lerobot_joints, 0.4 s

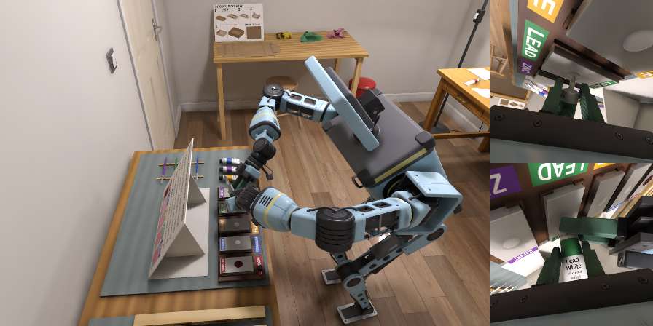R joints 138 39 -108 116 -138 45 -78, 610 -65 92, 69 44 -58, -20 88 43, 33. L joints 140 20 -115 85 -48 31 145, 608 -45 60, 14 -69 -71, 97 22 -2, 28. Torso joints 257. Base. Camera 736 840 972, -15 -77 -63, -98 20 -1
{"right_j1.pos": 138.0, "right_j2.pos": 38.7, "right_j3.pos": -107.7, "right_j4.pos": 115.9, "right_j5.pos": -137.9, "right_j6.pos": 44.6, "right_j7.pos": -77.6, "right_grip.pos": 30, "left_j1.pos": 140.0, "left_j2.pos": 19.5, "left_j3.pos": -115.4, "left_j4.pos": 84.8, "left_j5.pos": -47.9, "left_j6.pos": 30.6, "left_j7.pos": 145.0, "left_grip.pos": 25, "t1.pos": 257.1, "forward.pos": 0.0, "left.pos": 0.0, "turn_left.pos": 0.0}

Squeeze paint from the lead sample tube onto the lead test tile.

{"right_j1.pos": 138.0, "right_j2.pos": 38.7, "right_j3.pos": -107.7, "right_j4.pos": 116.0, "right_j5.pos": -138.0, "right_j6.pos": 44.7, "right_j7.pos": -77.5, "right_grip.pos": 28, "left_j1.pos": 140.0, "left_j2.pos": 19.6, "left_j3.pos": -115.4, "left_j4.pos": 84.8, "left_j5.pos": -47.9, "left_j6.pos": 30.6, "left_j7.pos": 145.0, "left_grip.pos": 23, "t1.pos": 257.1, "forward.pos": 0.0, "left.pos": 0.0, "turn_left.pos": 0.0}
